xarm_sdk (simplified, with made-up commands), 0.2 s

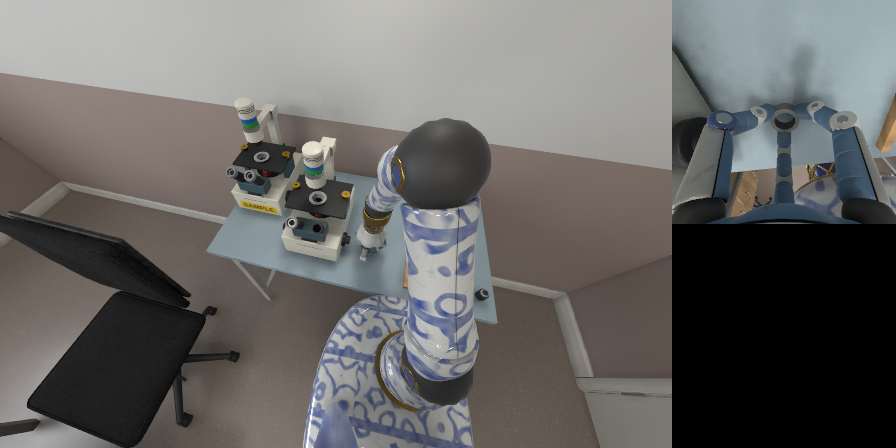R 386 126 25, 0 1 -100, -69 -72 0, 26, tips 0 -20 146, 18 11 146, -19 11 146. Base. Camera 11 165 717, 55 11 -83, 19 -98 0
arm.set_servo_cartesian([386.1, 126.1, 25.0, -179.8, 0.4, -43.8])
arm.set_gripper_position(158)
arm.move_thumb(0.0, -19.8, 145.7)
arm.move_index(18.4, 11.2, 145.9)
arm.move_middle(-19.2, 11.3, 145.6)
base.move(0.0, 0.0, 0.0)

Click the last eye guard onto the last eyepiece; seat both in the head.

arm.set_servo_cartesian([381.1, 106.5, 45.8, -179.8, 0.3, -45.9])
arm.set_gripper_position(70)
arm.move_thumb(0.0, 2.6, 133.4)
arm.move_index(-11.1, -6.8, 125.4)
arm.move_middle(10.2, -5.7, 126.2)
base.move(0.0, 0.1, 0.0)
